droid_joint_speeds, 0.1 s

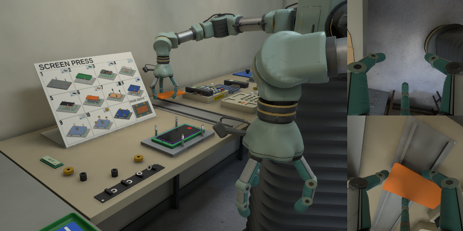R joints 85 42 -102 64 -113 89 -51, 594 -362 860, 0 -1 -100, -68 -74 0, 81, tips 0 -48 147, 42 24 147, -43 25 147. L joints 49 96 -61 118 -121 93 -82, 305 505 920, -1 1 -100, 20 -98 -1, 95, tips 0 55 146, 48 -28 146, -48 -27 147. Torso joints 377. Base. Camera 430 952 1229, 8 -94 -34, -100 -9 0

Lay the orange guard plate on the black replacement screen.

[0.15, 0.07, 0.00, 0.86, -0.16, 0.11, 0.60, 0.54, 0.000, 0.000, 0.000, 0.000, 0.000, 0.000, 0.000, 0.000, 0.000, 0.00, 0.00, 0.00, 0.00, 0.00, 0.00, 0.00, 0.33, 0.000, 0.000, 0.000, 0.000, 0.000, 0.000, 0.000, 0.000, 0.000, 0.000, 0.000, 0.000, 0.00]
